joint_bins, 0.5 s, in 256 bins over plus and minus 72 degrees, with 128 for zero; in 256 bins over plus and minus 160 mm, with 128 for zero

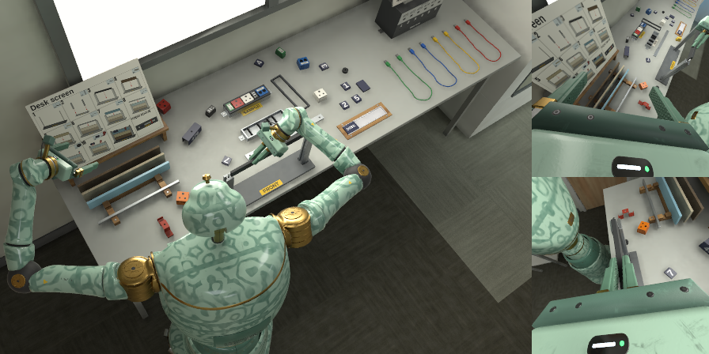R joints 66 70 -51 107 -83 99 -100, 419 -245 1006, -18 74 -65, 97 23 -1, 9. L joints 83 72 -42 102 -93 89 -49, 518 309 1172, 45 -65 -61, -82 -57 0, 110. Torso joints 278. Base. Camera -414 161 2642, 41 -23 -88, -35 -93 8

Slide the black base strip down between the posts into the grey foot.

124 128 128 127 130 124 125 0 128 128 128 128 128 128 128 255 128 128 128 128
